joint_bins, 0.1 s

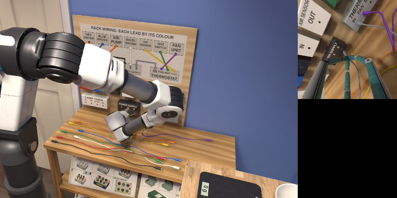R joints 46 48 -108 91 -33 -55 -54, 613 -241 832, 86 -4 -51, -50 3 -86, 0, tips 0 0 199, 4 5 201, -6 3 201. Torso joints 514. Base. Camera -521 -507 1629, 86 12 -50, 17 -99 4

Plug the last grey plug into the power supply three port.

129 128 128 128 129 130 127 92 128 128 128 128 128 128 128 128 128 128 128 128 128
